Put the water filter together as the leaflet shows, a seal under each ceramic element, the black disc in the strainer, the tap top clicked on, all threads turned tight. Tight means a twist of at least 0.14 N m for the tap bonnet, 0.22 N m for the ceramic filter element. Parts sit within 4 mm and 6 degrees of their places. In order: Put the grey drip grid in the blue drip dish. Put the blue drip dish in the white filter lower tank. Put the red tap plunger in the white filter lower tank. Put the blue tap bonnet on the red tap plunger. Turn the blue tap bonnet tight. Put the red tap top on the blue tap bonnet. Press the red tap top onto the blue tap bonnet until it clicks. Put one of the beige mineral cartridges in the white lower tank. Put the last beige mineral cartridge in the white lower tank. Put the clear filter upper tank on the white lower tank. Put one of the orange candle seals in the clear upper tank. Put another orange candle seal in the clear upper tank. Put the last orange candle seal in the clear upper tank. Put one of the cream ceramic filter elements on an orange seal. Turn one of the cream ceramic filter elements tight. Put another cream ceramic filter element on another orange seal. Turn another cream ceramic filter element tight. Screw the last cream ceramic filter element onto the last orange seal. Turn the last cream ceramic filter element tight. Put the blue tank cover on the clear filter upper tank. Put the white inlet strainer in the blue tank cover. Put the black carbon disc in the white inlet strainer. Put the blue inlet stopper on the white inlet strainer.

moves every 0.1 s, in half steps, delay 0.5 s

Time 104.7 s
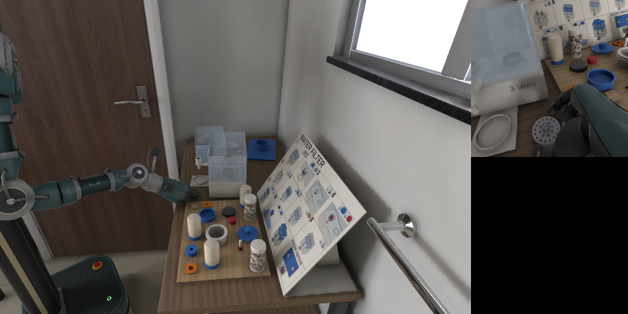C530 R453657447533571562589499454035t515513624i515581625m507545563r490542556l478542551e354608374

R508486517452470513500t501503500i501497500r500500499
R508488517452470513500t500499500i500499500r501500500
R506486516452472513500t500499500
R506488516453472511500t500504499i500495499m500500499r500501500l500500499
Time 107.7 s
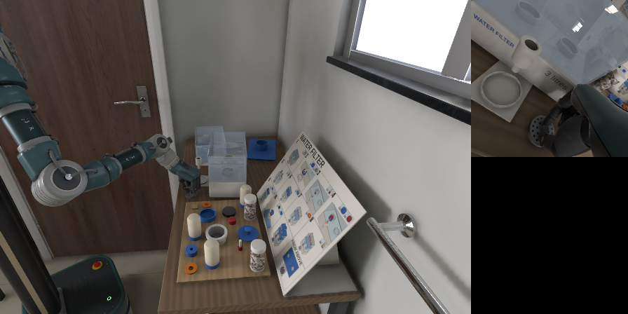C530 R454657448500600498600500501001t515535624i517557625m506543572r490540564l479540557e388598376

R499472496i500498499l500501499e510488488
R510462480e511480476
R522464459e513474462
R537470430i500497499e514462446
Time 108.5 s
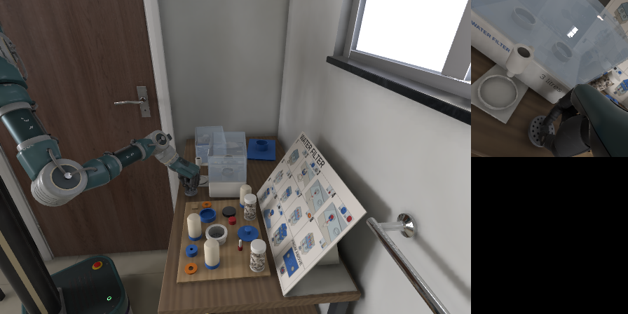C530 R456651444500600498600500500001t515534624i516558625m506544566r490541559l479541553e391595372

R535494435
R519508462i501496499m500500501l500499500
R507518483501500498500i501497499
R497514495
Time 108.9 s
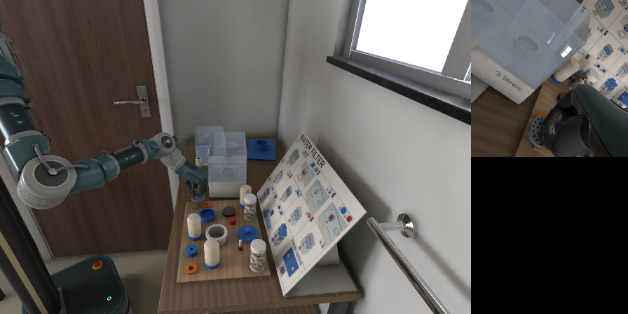C530 R466647427500600498600500501001t515534624i516558625m506544566r490541559l479541553e393584359

Ri500497499
hold
R498500501
hold
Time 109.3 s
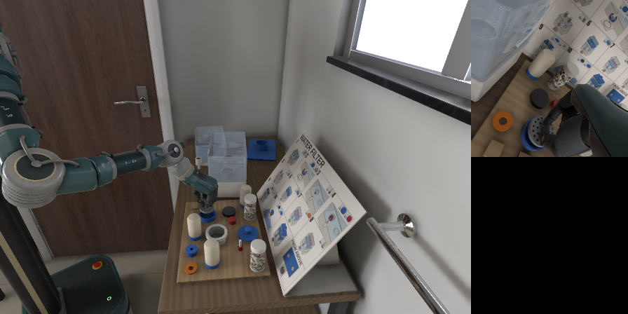C530 R473647415500600499600500501001t515534624i516558625m507544567r490541559l479541553e393580355

R498500501501500498500
R500500500502500499500
R498504499502500499500
R498508499
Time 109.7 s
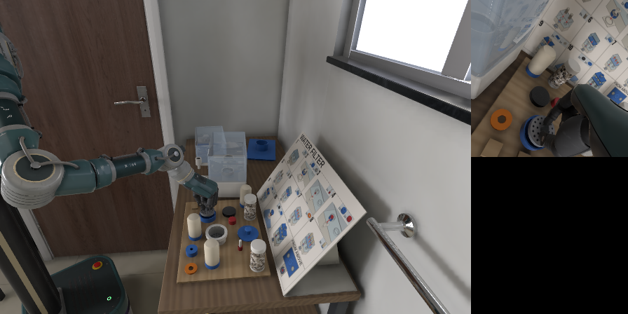C530 R473649414501600499600499501001t515534624i516558625m507544567r490541559l479540553e393580355

R498510501
R498508501
R498508501
R498508499
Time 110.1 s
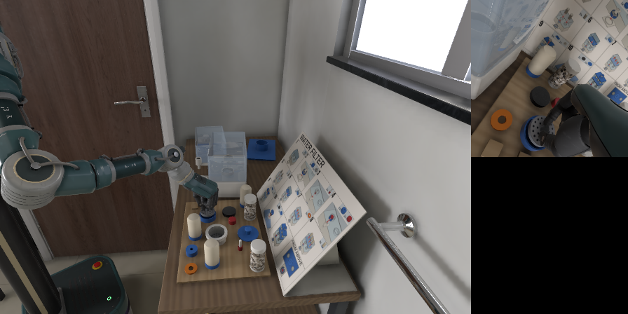C530 R473649414501600500600499501001t515534624i516558625m507544567r490541559l479540553e392581355

R498508499
R498508501
R498508501
R498506501
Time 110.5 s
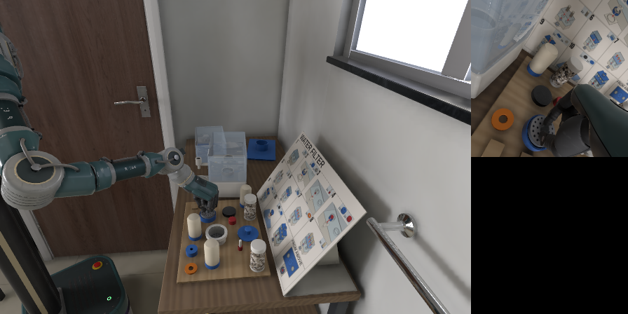C530 R473651415501600500600499501001t515534624i516558625m507544567r490541559l479540553e392582356

R498504501
R498498499t501505499i501495499m500500499r499501500
R496498499m500501499r499501499l500501500
Rm500501498l500501499
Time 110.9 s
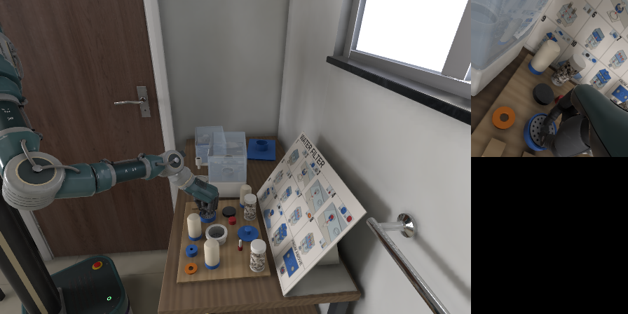C530 R473654415501600500600499501001t515534624i516558625m507544567r490541559l479540553e392583357

hold
hold
hold
R498498501500498500500t500503499i500497499
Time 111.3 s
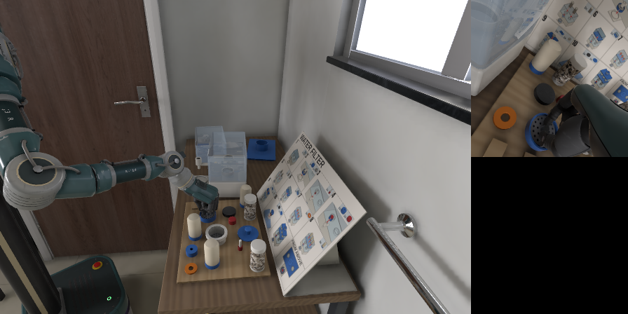C530 R474654415501600500600499501001t515535624i516558625m507544567r490542559l479540553e392583357

Rt500501500i500499500
R498498501500498500500t500499500i500501500
Rt500498500i500502500
R498500499t500498500i500503500
R498496499t500498500
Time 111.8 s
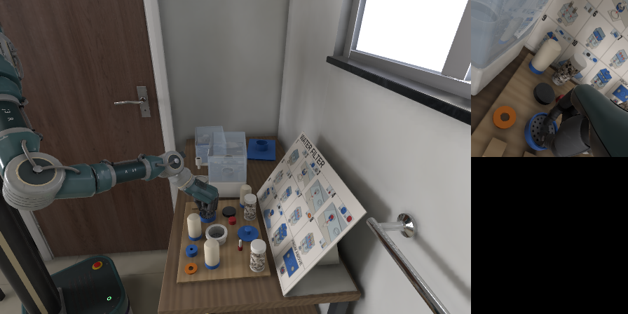C530 R473654415501600500600499501001t515535624i516558625m507545565r490542558l478541553e391583356

R498482499500502500500
R499468502501506498500i499502500m500500502r500500502l500500502
R498466499508522494500t500499500r500499505
R495474496515540490500t500497500i499504500m500498505l501498503
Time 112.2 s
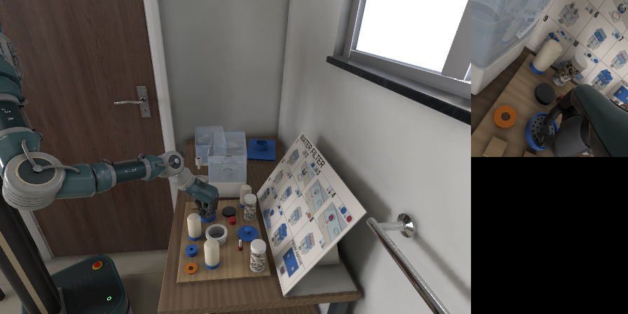C530 R473654415501600500600499502004t515533624i516559625m507545565r490542558l478541553e392583356

R493486496520552489500t500491500i499509500r500499504l501498503
R492494498520556487500t500487500i500513500m500500503r500499503l500499502
R492500500521558485500t500483500i500517500m500500502r500500502l500500502e465550536
R492500498521558485500t500482500i500517500m500500502r500500502l500500502
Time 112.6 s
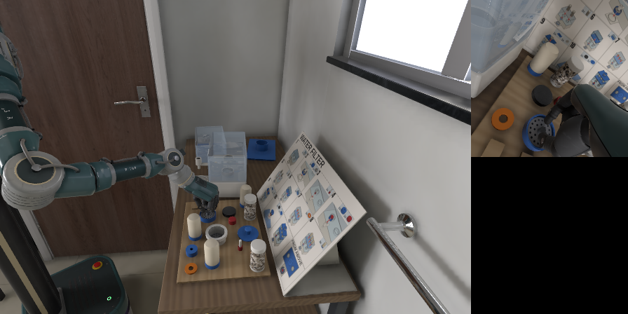C530 R474649415503600502600497495007t515532624i516562625m507545566r490542560l478541554e391582355

R494500498521558485500t500486500i500513500m500500504
R494500498521558485500
R492500500520558487500l501500501
R492500500520554487500e482532553
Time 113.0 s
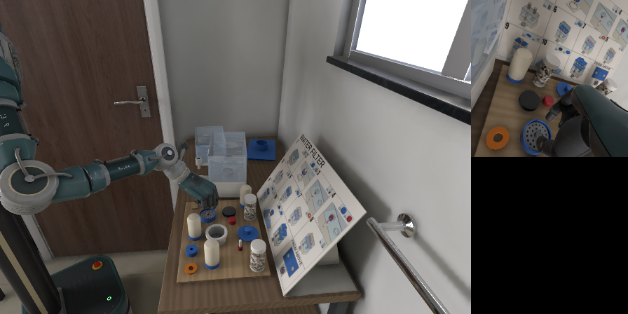C530 R473647415516598514589492456026t515519624i515575625m507543571r490540565l478539557e383592360

R494500500515544490500
R496500501510532493500
R496500501506516495500
hold
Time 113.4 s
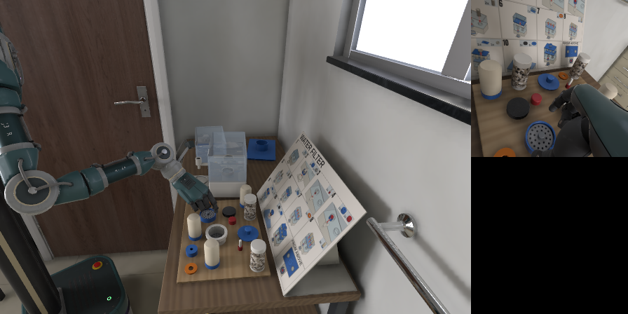C530 R473647414533592519562494422046t515505624i515588625m507543574r490540566l478539559e376602371

R498498499
R498498499500500500500
R498500501
R498510501
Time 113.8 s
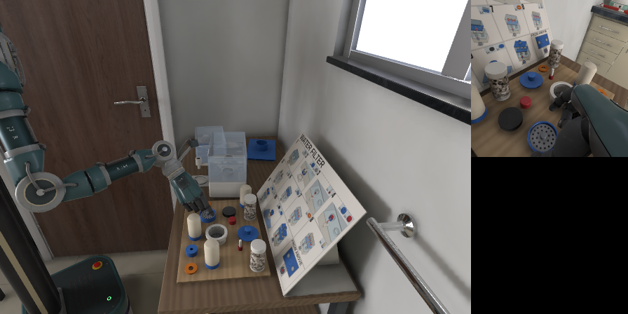C530 R472647414543588518541499409046t515505624i515588625m507543574r490540566l479539559e374606379

R498520501t500504500i500497500
R498528499t500505500i500496500m500500499
R499530502t500510500i500491500m500500498r500500498l500500499
R498526501t500503500i500498500m499500500r501500500l500500501
R498518501t500502500i500498500r501500500l500500501
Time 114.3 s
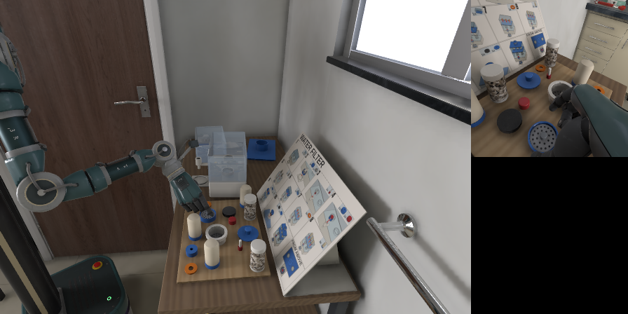C530 R472647414543588518541499409046t515505624i515588625m507543574r490540566l479539559e374606379

R496510499t500503500i500495500m500500501r500500501l500500501
Ri500495500
Rt500499500i499500500
Rt500505500i500496500r500500499l500500499
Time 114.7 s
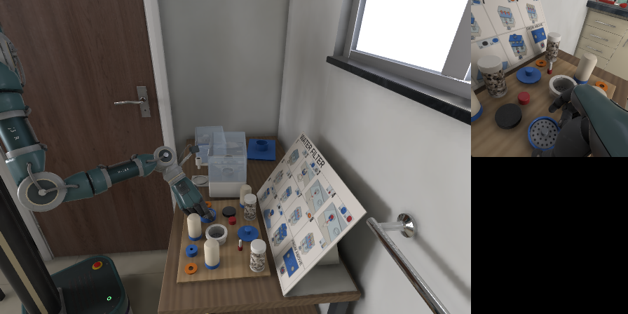C530 R473654414543588519541499409035t515512624i515581625m506543573r490540565l479539559e373606380

Rt500511499i501490499m500500497r500500497l500500497
Rt501515498i502485498l501500497
Rm500500497r500500497
Rt501515498i501485498m500500497r500500497l501501497
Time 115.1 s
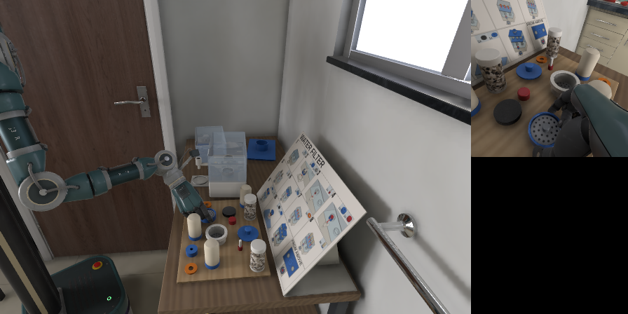C530 R472656414543588518541499409034t515513624i515580625m506543574r490540566l479539559e373607381

Rm500500497
R498496501m500500497r500500497
R498482501m500500497r500500497l500500498
R497466503e507494490
R486452511500498500500m500500497r500501497l500500498e504494487
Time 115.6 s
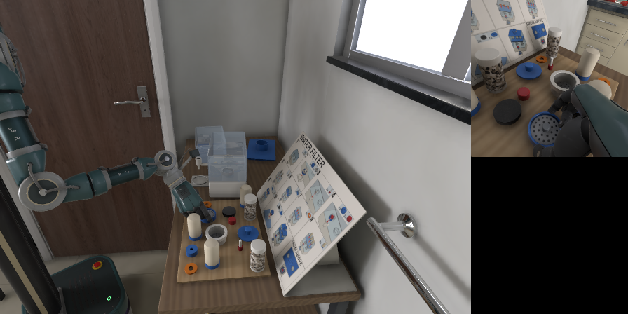C530 R472656414543588518541499409032t515514624i515579625m506544570r490540562l479540556e373607381

R471448527500496500500e494500492
R445466555500492500500e478508504
R421492579500486500500m500501498r499501499l500501499e464514515
R411506593500484500500e460518522
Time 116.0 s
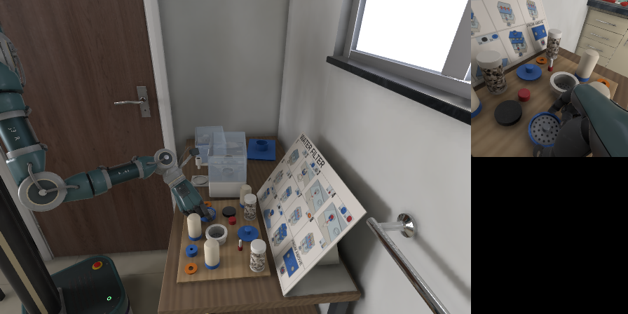C530 R472651415543588519541499409032t515514624i515579625m506544566r490540559l479540553e373606380

R415508598500484500500e466518530
R433512608500484500500m500501499r500502499l500501499e481516544
R455516618500482500500e495514559
R479520621500480500500e511512568
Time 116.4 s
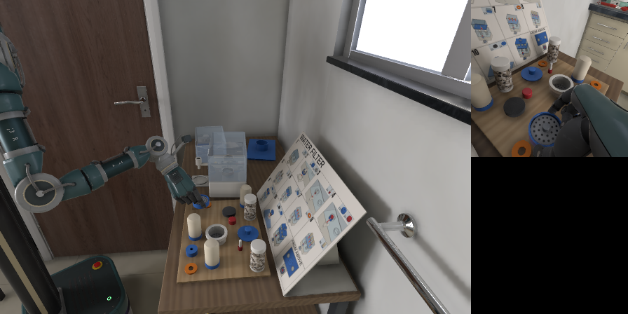C530 R459646427541588522548499412033t515514624i515579625m506544564r490541557l479541552e369608380

R498520616500480500500e523506571
R514516596500484500500e529500565
R525512572502488501500e539494547
R536510542e544490529
